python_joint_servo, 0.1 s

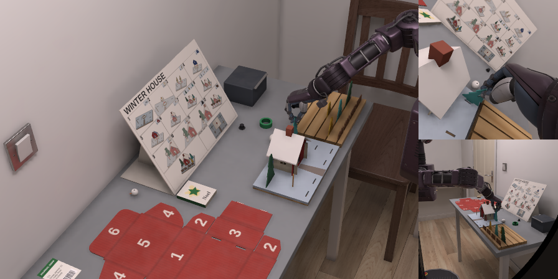R joints 97 35 -112 112 46 -54 79, 522 -39 107, 5 4 -100, 95 31 7, 0, tips 13 33 104, 20 44 106, 5 44 105, -9 35 47, -18 35 43. Torso joints 630. Base. Camera -381 1155 1242, 57 -53 -63, -71 -71 -5
arm.servo_j([1.697, 0.617, -1.961, 1.961, 0.808, -0.945, 1.380])
arm.gripper.move(0.000)
arm.move_thumb(0.013, 0.033, 0.104)
arm.move_index(0.020, 0.044, 0.106)
arm.move_middle(0.005, 0.044, 0.105)
arm.move_ring(-0.009, 0.035, 0.047)
arm.move_little(-0.018, 0.035, 0.043)
torso.move(0.630)
base.move(0.000, 0.000, 0.000)

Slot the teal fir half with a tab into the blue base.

arm.servo_j([1.691, 0.617, -1.962, 1.959, 0.800, -0.943, 1.382])
arm.move_thumb(0.014, 0.045, 0.100)
arm.move_index(0.018, 0.038, 0.103)
arm.move_middle(0.005, 0.039, 0.103)
arm.move_little(-0.018, 0.036, 0.043)
